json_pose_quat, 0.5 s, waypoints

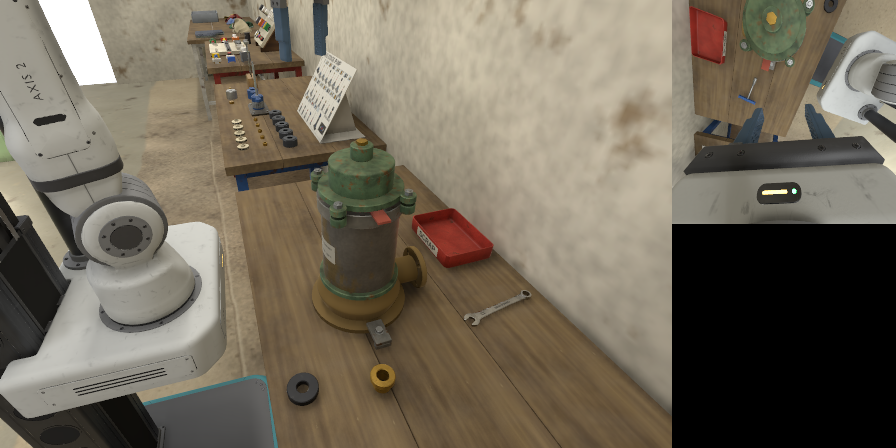R 377 118 476, -1 1 -100, -90 -43 0, 59. Base. Camera 260 -515 582, 21 79 -58, 96 -26 -2
{"arm": {"position": [0.377, 0.118, 0.476], "rotation": [0.002, -0.847, 0.532, 0.005], "gripper": 0.059}, "base": [0.000, 0.000, 0.000]}

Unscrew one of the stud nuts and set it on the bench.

{"arm": {"position": [0.379, 0.069, 0.381], "rotation": [-0.003, -0.478, 0.878, 0.003], "gripper": 0.032}}
